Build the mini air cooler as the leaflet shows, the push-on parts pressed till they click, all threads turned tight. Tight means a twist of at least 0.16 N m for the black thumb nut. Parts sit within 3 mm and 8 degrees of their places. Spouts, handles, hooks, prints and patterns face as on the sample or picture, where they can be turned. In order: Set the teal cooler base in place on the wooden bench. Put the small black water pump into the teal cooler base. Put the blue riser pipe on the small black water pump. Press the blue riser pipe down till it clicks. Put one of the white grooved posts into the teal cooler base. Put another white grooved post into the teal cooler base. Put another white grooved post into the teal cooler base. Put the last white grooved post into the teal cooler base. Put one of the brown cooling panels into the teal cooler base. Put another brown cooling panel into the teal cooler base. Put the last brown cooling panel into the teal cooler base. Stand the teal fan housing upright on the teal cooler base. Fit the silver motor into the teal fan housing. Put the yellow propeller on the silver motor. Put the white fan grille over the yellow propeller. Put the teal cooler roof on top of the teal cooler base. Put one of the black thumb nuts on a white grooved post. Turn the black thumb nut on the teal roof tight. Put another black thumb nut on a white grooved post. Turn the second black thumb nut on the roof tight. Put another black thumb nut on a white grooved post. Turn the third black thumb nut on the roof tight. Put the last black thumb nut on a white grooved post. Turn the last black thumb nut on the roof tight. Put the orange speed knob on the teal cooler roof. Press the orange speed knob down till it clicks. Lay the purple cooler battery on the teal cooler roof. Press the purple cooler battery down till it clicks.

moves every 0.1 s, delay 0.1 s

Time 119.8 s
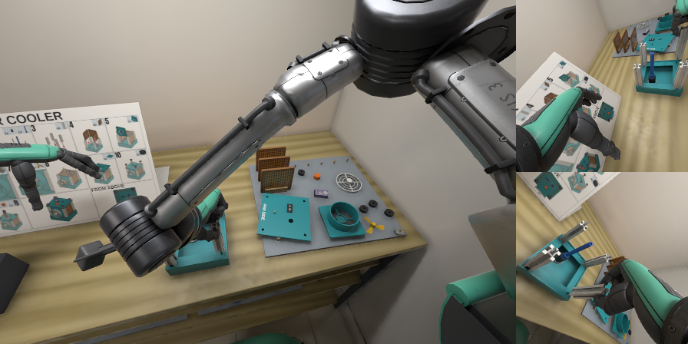C545 R481598306534594509480498598005t515532624i515561625m507544565r490542558l479541553e537511310 L396590326513599489441499420096t515512623i521394624m504394625r487393622l472396602e380556232 E486541

R501513500
R500509500
R500505500
R500503500501500500500
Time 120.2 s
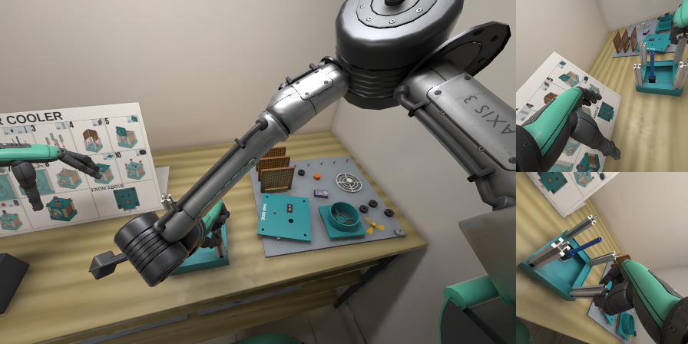C545 R481604306534594509480498598005t515532624i515561625m507544565r490542558l479541553e535514310 L396590326513599489441499420096t515512623i521394624m504394625r487393622l472396602e380556232 E486541

Ri501494499m500500501r500500501
Rt501507498i501493498r500501500
Rt501508498i501491497m500501499r500501499l500500499
Rt501509498i502490497r500501498l500501499
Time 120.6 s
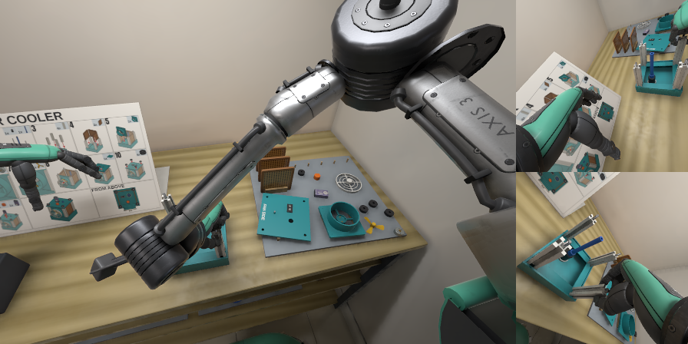C545 R481605306534594510480497598005t515533624i515561625m507544565r490543558l479541553e535514310 L396590326513599489441499420096t515512623i521394624m504394625r487393622l472396602e380556232 E486541

Rt501510498i502489497m500501498l500501499
Rt501511497i502488496
Rl500500499
R500500500r500500499
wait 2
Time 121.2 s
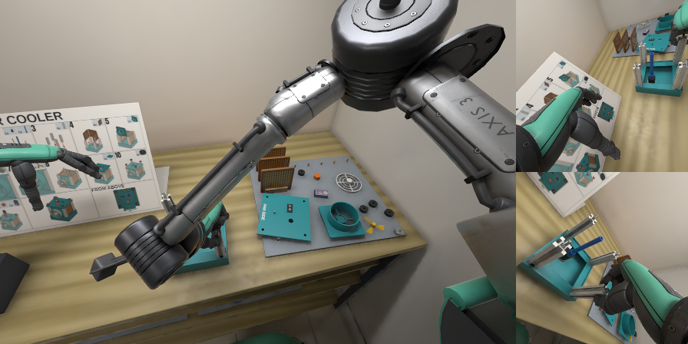C545 R481605306534594509480497598005t515533624i516560625m507545563r490543556l478542551e535514310 L396590326513599489441499420096t515512623i521394624m504394625r487393622l472396602e380556232 E486541

hold
Rt501507498i501493498
Rt500501500i500499500
Rt500499500i500501500
Rt500499500i500501500
Rt500498500i500502500
Rt500497500i500502500
Rt501492500i500508500m500499503r500499502l500499502
Ri500509500r500499504l500499503
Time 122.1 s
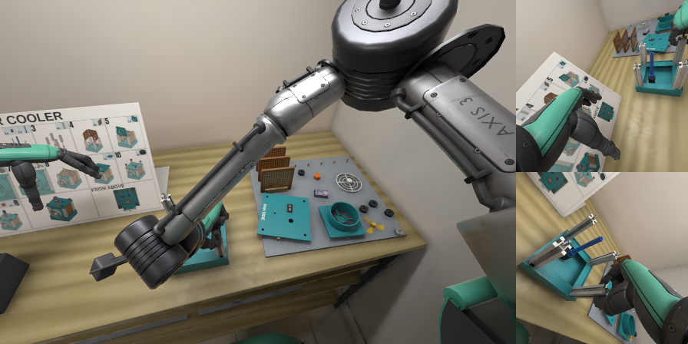C545 R481605306534594509480497598009t514530624i515563625m507545563r490543556l478542551e535514310 L396590326513599489441499420096t515512623i521394624m504394625r487393622l472396602e380556232 E486541

Ri499505500m500498507l501497504
Rm499500506r500498506l501499505
R501499500i500499500m499500506r500499505
R502498500m499500505r500499505l500500503
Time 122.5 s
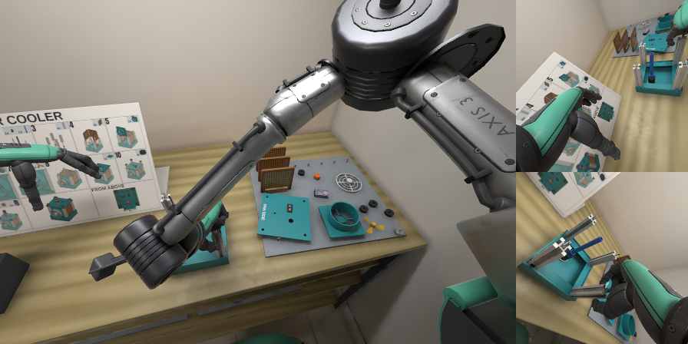C545 R481604306534594510480497598018t515524624i515571625m507543567r490542560l478539555e535514310 L396590326513599489441499420096t515512623i521394624m504394625r487393622l472396602e380556232 E486541

R502492501m500500506r500500502
R502482501m500501507r500500501l500500502
R503474504500500501500t500504500i500496500m500501504r500500501
R505472511499500502500i500495500m500501500
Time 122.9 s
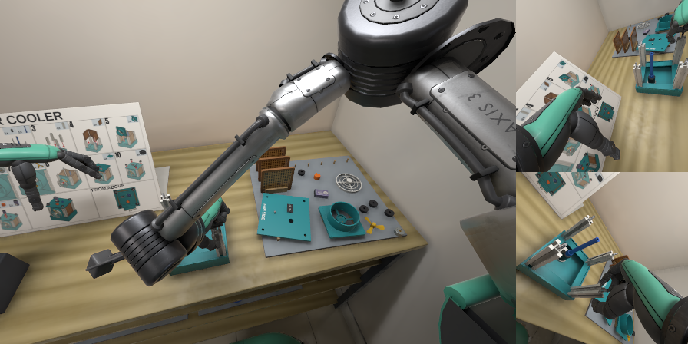C545 R481602306534594510480497598019t515523624i515571625m506543573r490540565l478539558e536512310 L396590326513599489441499420096t515512623i521394624m504394625r487393622l472396602e380556232 E486541

R510476522499500503500t500504500i500495500m500500498
R515485535499500504500t500504500i500496500e537490502
R519495545499501505500t499500500i500499500e540494502
R522502551498501505500t500504499i500494499m500500499r500500499l501500499
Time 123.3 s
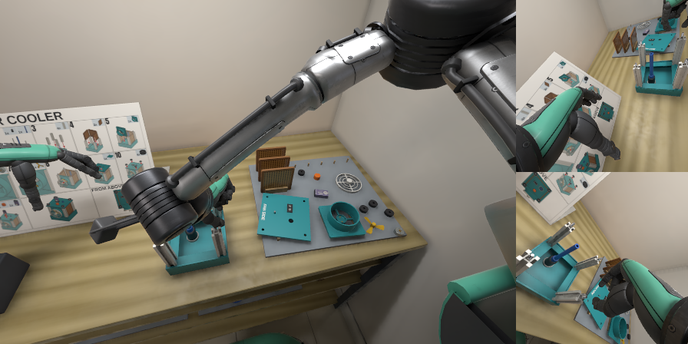C545 R485592314530595508480498598011t515528624i516565625m506544574r490540566l478539560e548507311 L396590326513599489441499420096t515512623i521394624m504394625r487393622l472396602e380556232 E486541

R523504553498501506500t500502500i500499500m500500501r499500500l501500500
R523505554499500506500t500503499i500496499m500500499r500500499
R523505554500501506500t500498501i500501501m500500501r500500501e536509499
R523505554499501506500t500501500i500498500r500500501e533508497
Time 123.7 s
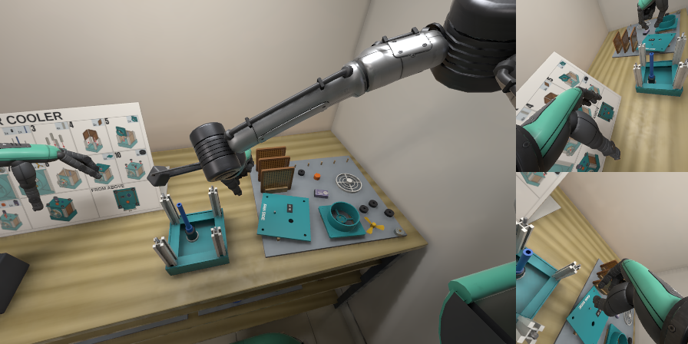C545 R493593335523597505481499598007t515531624i516562625m506544574r490540566l479539559e565510311 L396590326513599489441499420096t515512623i521394624m504394625r487393622l472396602e380556232 E486541

R523505553499501507500t500499501i500502500e528510497
R523506553499500507500e525511497
R523505554499500506500
R523506554499501506500i499501500r500500499
